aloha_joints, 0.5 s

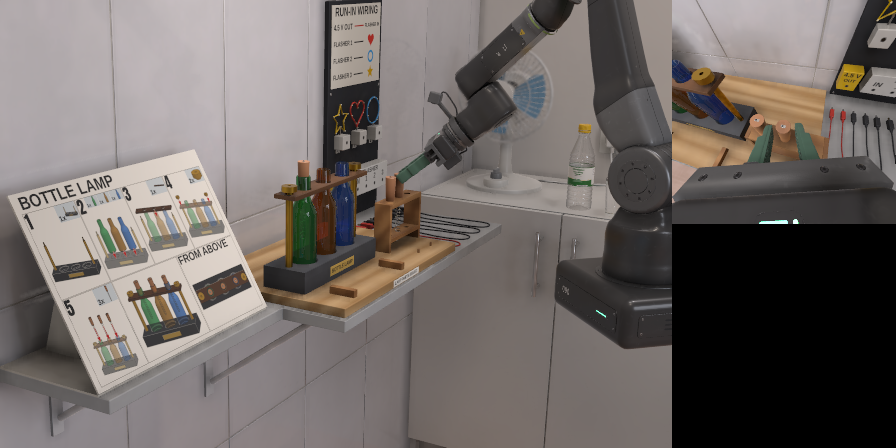R joints 60 28 103 81 26 76, 384 -382 166, 69 -32 -65, -43 -90 0, 30. Torso joints 470. Camera 1042 1489 586, -26 -93 -26, -97 26 2
[1.039, 0.486, 1.804, 1.413, 0.453, 1.335, 0.28, 0.470]

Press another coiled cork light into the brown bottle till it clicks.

[1.033, 0.514, 1.794, 1.470, 0.442, 1.277, 0.00, 0.470]
